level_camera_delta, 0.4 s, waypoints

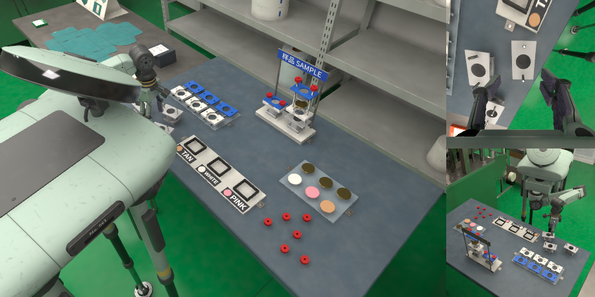R -264 788 912, 0 100 0, -42 0 -91, 75. Base. Camera 899, 0 73 68, 100 0 0

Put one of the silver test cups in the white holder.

R517500485500501500500
